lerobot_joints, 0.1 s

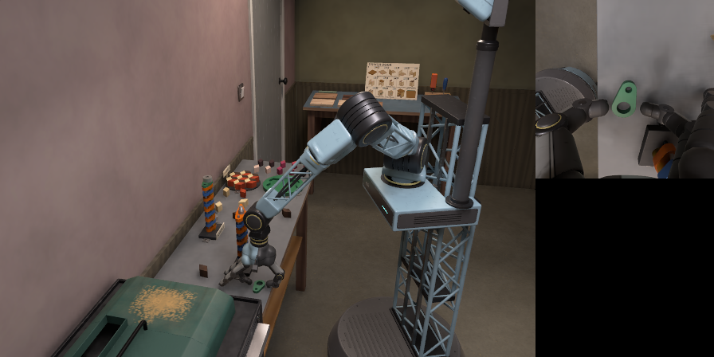R joints -54 56 -42 112 62 37 -12, 630 218 6, 3 -2 -100, 96 -28 3, 48, tips 0 -37 158, 30 124 157, 0 34 160, -30 123 159. Torso joints 556. Base. Camera 708 1483 1017, -8 -90 -43, -99 10 -2
{"j1.pos": -54.5, "j2.pos": 56.0, "j3.pos": -42.4, "j4.pos": 111.7, "j5.pos": 62.3, "j6.pos": 37.3, "j7.pos": -12.1, "grip.pos": 31, "thumb_x.pos": 0.0, "thumb_y.pos": -36.6, "thumb_z.pos": 157.8, "index_x.pos": 30.3, "index_y.pos": 124.0, "index_z.pos": 157.4, "middle_x.pos": 0.0, "middle_y.pos": 34.3, "middle_z.pos": 159.9, "ring_x.pos": -30.3, "ring_y.pos": 122.7, "ring_z.pos": 158.9, "t1.pos": 555.6, "forward.pos": 0.0, "left.pos": 0.0, "turn_left.pos": 0.0}

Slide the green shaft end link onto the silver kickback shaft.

{"j1.pos": -54.2, "j2.pos": 56.1, "j3.pos": -42.0, "j4.pos": 111.7, "j5.pos": 62.7, "j6.pos": 36.8, "j7.pos": -12.5, "grip.pos": 31, "thumb_x.pos": 0.0, "thumb_y.pos": -36.3, "thumb_z.pos": 157.3, "index_x.pos": 30.3, "index_y.pos": 123.6, "index_z.pos": 157.6, "middle_x.pos": 0.0, "middle_y.pos": 34.1, "middle_z.pos": 159.9, "ring_x.pos": -30.3, "ring_y.pos": 125.2, "ring_z.pos": 156.4, "t1.pos": 556.2, "forward.pos": 0.0, "left.pos": 0.0, "turn_left.pos": 0.0}
